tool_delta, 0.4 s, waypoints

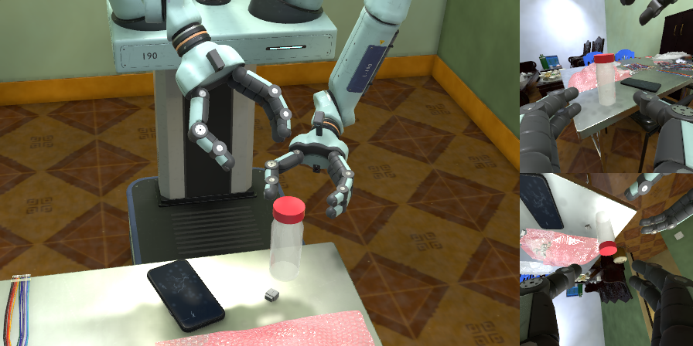R 12 623 994, 54 66 -52, 79 -18 58, 83, tips 0 -54 177, 15 53 178, -15 52 179. L 107 775 1058, -27 12 -95, -96 1 28, 92, tips 0 58 177, 15 -57 178, -15 -57 178. Camera 853, 2 57 82, 100 -4 0

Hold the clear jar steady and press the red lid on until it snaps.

done
